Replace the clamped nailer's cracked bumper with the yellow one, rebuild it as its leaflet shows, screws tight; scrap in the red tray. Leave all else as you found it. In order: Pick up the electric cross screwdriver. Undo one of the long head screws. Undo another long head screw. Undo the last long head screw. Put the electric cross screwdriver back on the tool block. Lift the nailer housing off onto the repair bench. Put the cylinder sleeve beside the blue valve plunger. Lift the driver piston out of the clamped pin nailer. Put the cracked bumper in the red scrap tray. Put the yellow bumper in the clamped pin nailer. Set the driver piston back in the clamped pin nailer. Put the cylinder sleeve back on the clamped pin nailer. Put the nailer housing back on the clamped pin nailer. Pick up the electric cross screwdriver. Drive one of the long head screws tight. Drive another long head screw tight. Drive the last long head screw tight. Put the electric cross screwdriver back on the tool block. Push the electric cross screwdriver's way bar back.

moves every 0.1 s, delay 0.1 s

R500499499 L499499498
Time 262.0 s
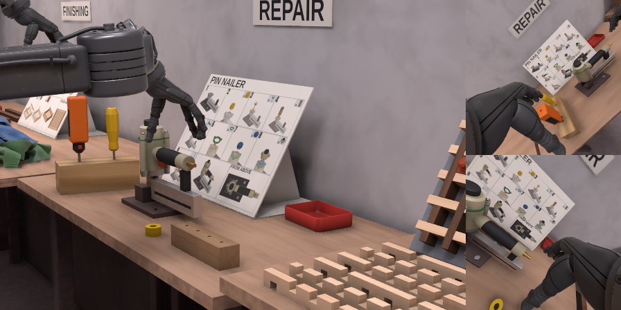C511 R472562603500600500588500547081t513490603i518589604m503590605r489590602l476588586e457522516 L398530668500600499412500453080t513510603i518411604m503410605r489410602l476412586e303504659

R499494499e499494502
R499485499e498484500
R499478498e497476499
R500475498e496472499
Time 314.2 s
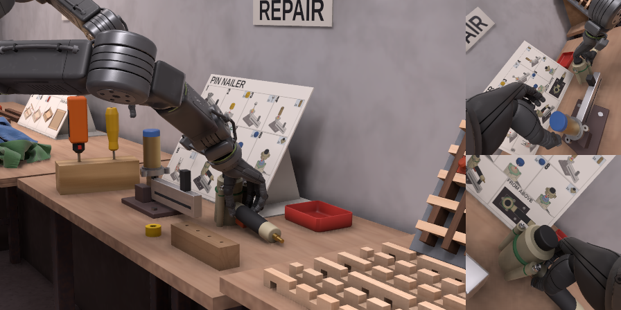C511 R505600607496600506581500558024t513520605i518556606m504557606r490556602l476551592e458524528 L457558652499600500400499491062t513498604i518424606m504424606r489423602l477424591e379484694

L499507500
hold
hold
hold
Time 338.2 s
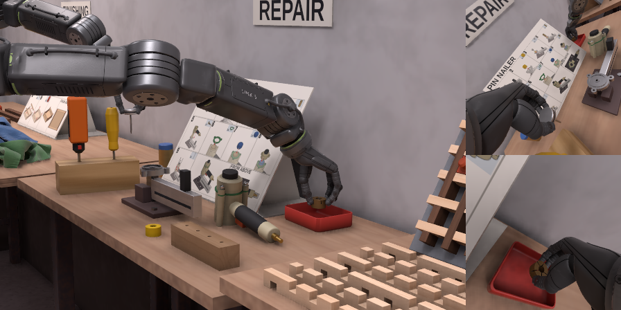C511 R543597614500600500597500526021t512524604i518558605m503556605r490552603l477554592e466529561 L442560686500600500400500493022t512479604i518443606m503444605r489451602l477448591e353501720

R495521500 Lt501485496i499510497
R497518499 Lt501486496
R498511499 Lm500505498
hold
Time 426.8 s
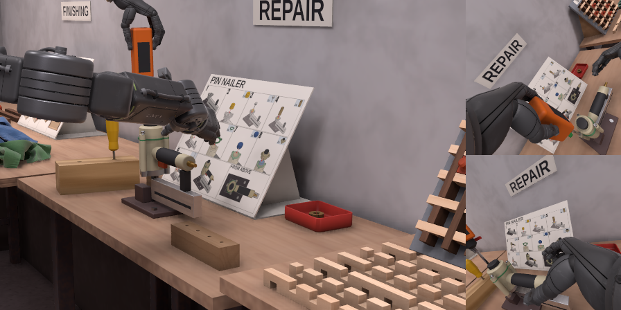C511 R478561611452547574584500554071t513497605i517581606m504581605r489582602l477582589e439529504 L453522657502600500401502486035t516486604i514438605m503440605r490442602l476445592e366475696

Lt501455480i503528490m501515495r500505499
hold
hold
Lt498455479i503529489r500505499
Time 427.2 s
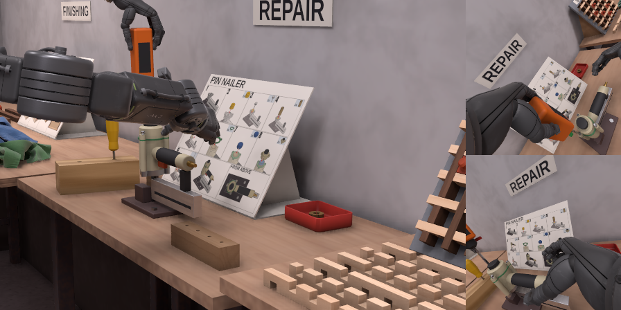C511 R478561611452547574584500554071t513497605i517581606m504581605r489582602l477582589e439529504 L453522657502600500401502486034t518486604i514438605m502440605r489443601l476445592e366475696

L498506501
hold
L498506501500501501500
Lt497455480
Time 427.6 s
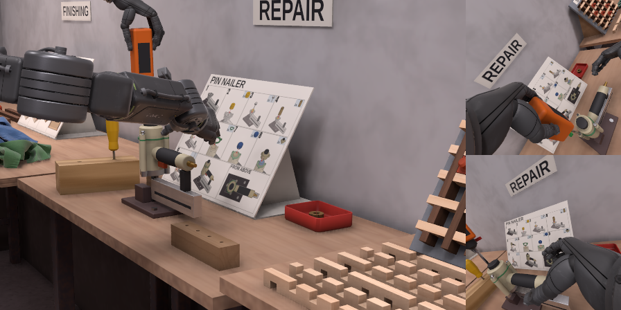C511 R478561611452547574584500554071t513497605i517581606m504581605r489582602l477582589e439529504 L453522657502600500401502486034t517486604i514438605m502440605r489443602l476445592e366475696

hold
hold
hold
hold
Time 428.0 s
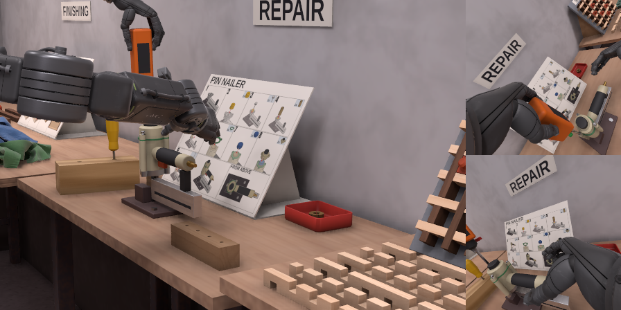C511 R478561611452547574584500554071t513497605i517581606m504581605r489582602l477582589e439529504 L453522657502600501401502487035t515487604i514438605m502440605r489443602l476445592e366476697

hold
L499506501t498454480r501506498
hold
hold
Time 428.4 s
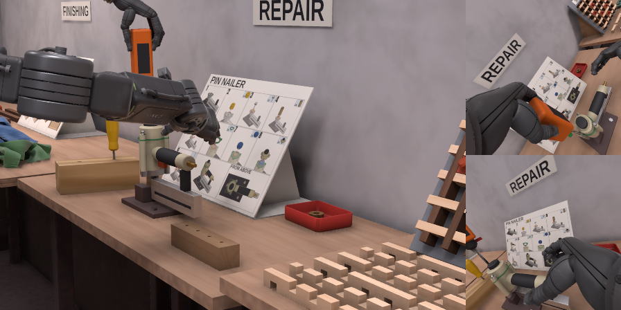C511 R478561611452547574584500554071t513497605i517581606m504581605r489582602l477582589e439529504 L453522657501600500401502487035t514487604i514439605m502440605r489442602l476445592e366476697

hold
L499505501500501500500
hold
L499506501t501453479i503527490r501506498
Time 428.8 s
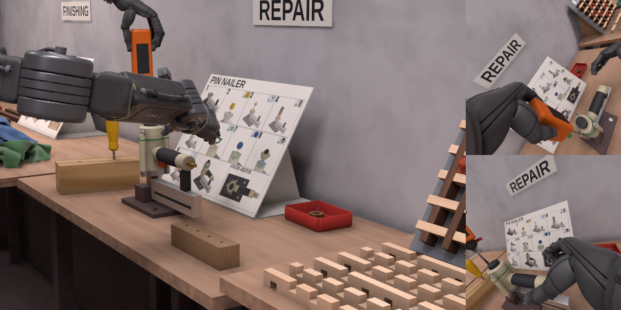C511 R478561611452547574584500554071t513497605i517581606m504581605r489582602l477582589e439529504 L453522657502600500401502487035t511488604i514439605m502440605r489441602l476445592e366476697

hold
hold
hold
Lt491455479i503530489r500503500
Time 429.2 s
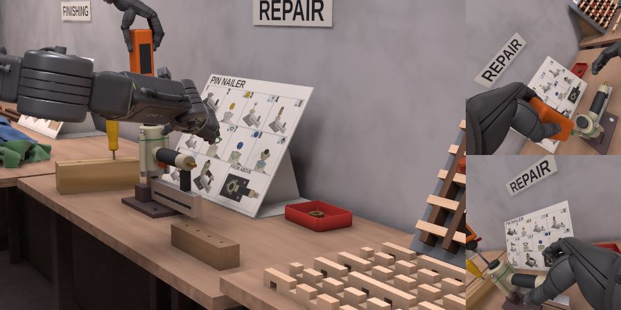C511 R477560611452547574584500555071t513497605i517581606m504581605r489582602l477582589e439529504 L453522657502600500401502486033t521486604i513438605m502442605r490445600l476445592e366476697

L499505498
Lt488455479i501530490
Lt487454479i499526492m501512496r500502499
L499506498
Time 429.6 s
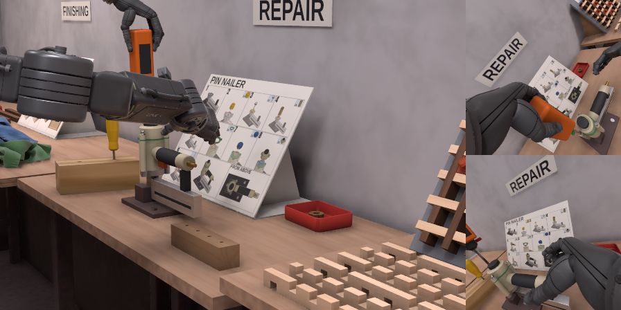C511 R478561611452547574584500554071t513497605i517581606m504581605r489582602l477582589e439529504 L453522657502600500401502485034t523487604i519437606m503443604r489446601l476445592e366475696

L499499500500500500500i498528491r500503499
hold
hold
Li501529490m502513495
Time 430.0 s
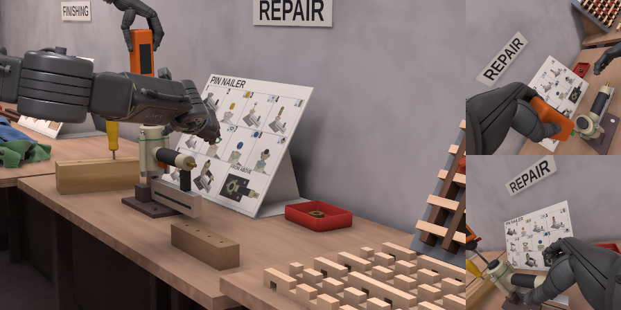C511 R478561611452547574584500554071t513497605i517581606m504581605r489582602l477582589e439529504 L453522657502600501401502483034t520486604i516437606m502442605r489446601l476445592e366475696

hold
hold
L499499499500499500500i498528491
L499499499500496500500
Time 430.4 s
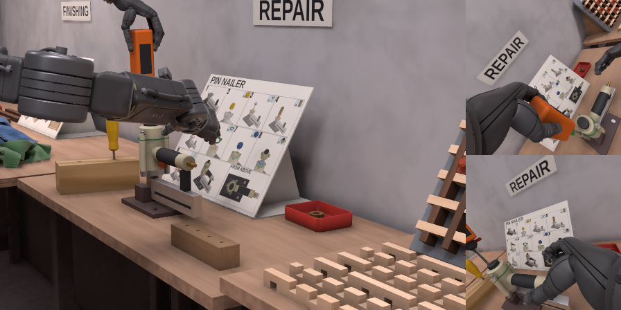C511 R478561611452547574584500554071t513497605i517581606m504581605r489582602l477582589e439529504 L453522657502600501402502482035t521487604i520437606m504442605r489446601l476445592e366475696

L499498500500490500500
L499497500500485500500
L499497501500483500500
L499496501500484500500i497526491r501506498
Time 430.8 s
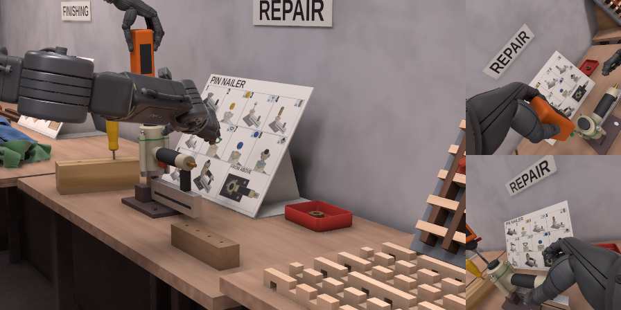C511 R478561611452547574584500554071t513497605i517581606m504581605r489582602l477582589e439529504 L453522657501600501405502469035t516487604i521438606m504441605r489443602l476445592e367473693

L499496501500485499500t494453479i496524492
L499496501500485499500e505492483
L499496501500485499500e505492483
L498497500500486500500
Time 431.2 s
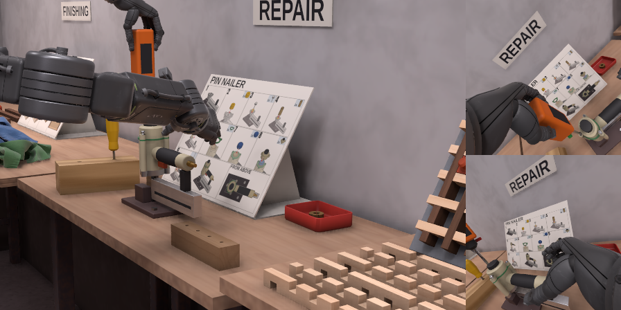C511 R478561611452547574584500554071t513497605i517581606m504581605r489582602l477582589e439529504 L454522658501600501412502452035t508487604i519439606m504439606r489439602l476445592e368471688

L498496500500486500500t503455481m500517494r501510497
L498496500500487500500t506455480
L498495500500488500500
L498498500500491500500t511454481i498521493r500511497
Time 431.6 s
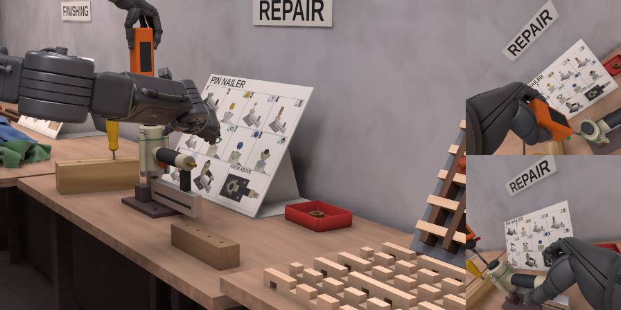C511 R478561611452547574584500554071t513497605i517581606m504581605r489582602l477582589e439529504 L454521658501600501421502439035t503487603i519441606m504439606r489437602l476445592e369469684

L499498501500494500500
L499499501t513454481
hold
hold
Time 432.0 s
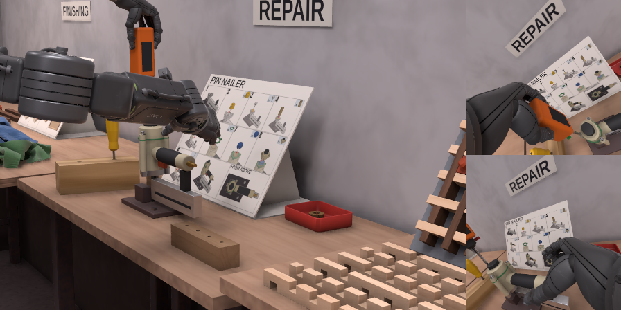C511 R478561611452547574584500554071t513497605i517581606m504581605r489582602l477582589e439529504 L454521658501600501425502433035t507488604i519440606m504439606r489438602l476445592e370468682

L498490500501503500500t510453479i498522492m499517493r501509497
L498481499501506500500
L498474498501510500500
L498474496500513500500
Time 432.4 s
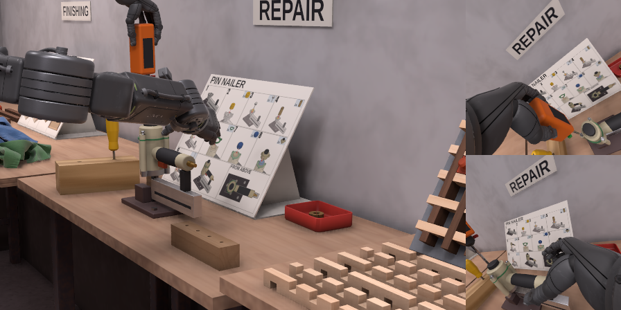C511 R478561611452547574584500554071t513497605i517581606m504581605r489582602l477582589e439529504 L454518657501600502423502436035t512488604i520439606m503440605r489440601l476445592e370468682

L498481491500516500500e496500504
L499490485500518500500
L499497480501520501500
L499500477501521501500
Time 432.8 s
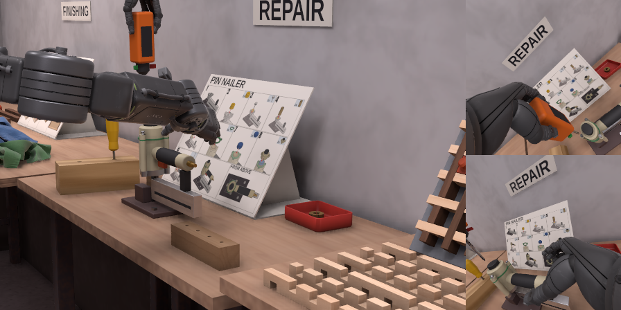C511 R478561611452547574584500554071t513497605i517581606m504581605r489582602l477582589e439529504 L454513654501600502413502451035t513488604i520439606m503440605r489441601l476445592e368468683

L499500478500521500500
L499501479500520500500t506453479i498524492m501515494
L499500482500518500500
L499500485500515500500
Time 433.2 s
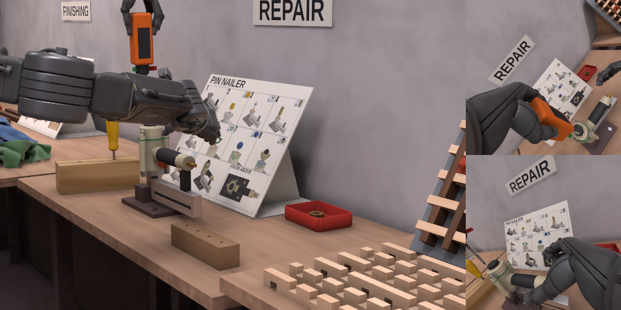C511 R478561611452547574584500554071t513497605i517581606m504581605r489582602l477582589e439529504 L454513647501600503404502472035t513488604i520439606m503440605r489441601l476445592e369470685

L499500489500511500500
L498499492500508500500
L498499496
L498499498
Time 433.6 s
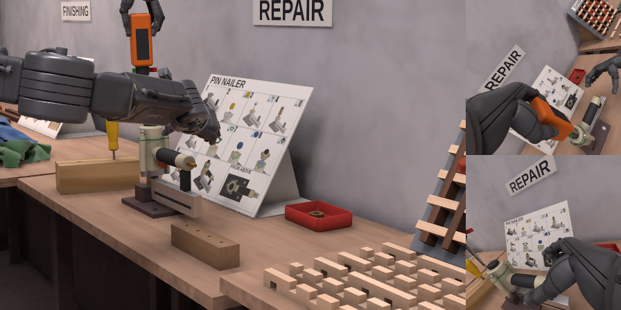C511 R478561611452547574584500554071t513497605i517581606m504581605r489582602l477582589e439529504 L454514643501600503401502484035t514488605i520439606m503440605r490441601l476445592e371471686

hold
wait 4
L497500499
L496504497
L495509497
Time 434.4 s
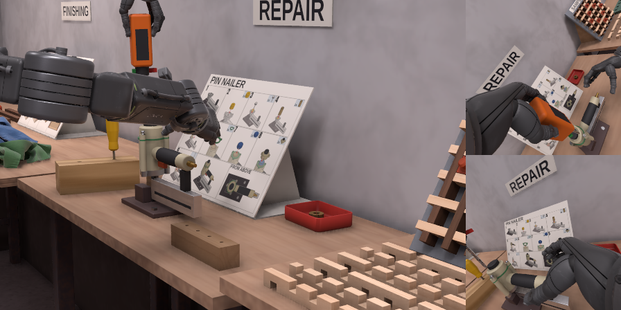C511 R478561611452547574584500554071t513497605i517581606m504581605r489582602l477582589e439529504 L454514643501600503401502485035t514488605i520439606m503440605r490441601l476445592e371471687

L496514497t506453479m501516494
L497517499
L498518500
L498516500
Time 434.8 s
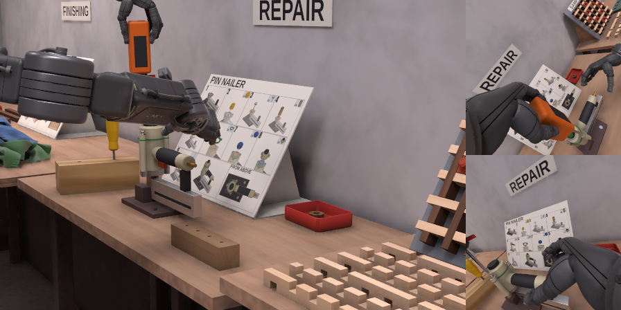C511 R478561611452547574584500554071t513497605i517581606m504581605r489582602l477582589e439529504 L454518642501600503401502485035t515488605i520439606m504441605r490442601l476445592e371472687

L498513500
L498511500
L499509502500501501500
L500507502t501453479i496526490m500513496r500502501
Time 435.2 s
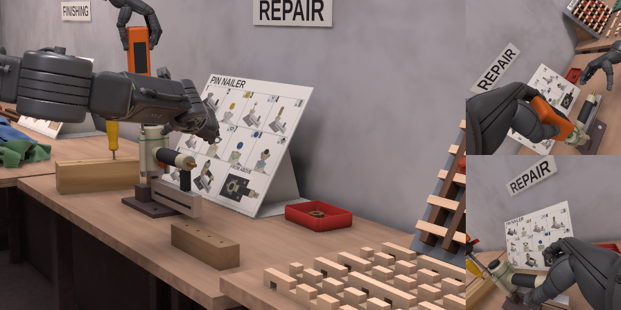C511 R477560611452547574584499554071t513497605i517581606m504581605r489582602l477582589e439529504 L453521641502600502401503485035t517488604i520439606m504441605r490443600l476445592e372473688

L500506503
hold
Lr500504500
hold
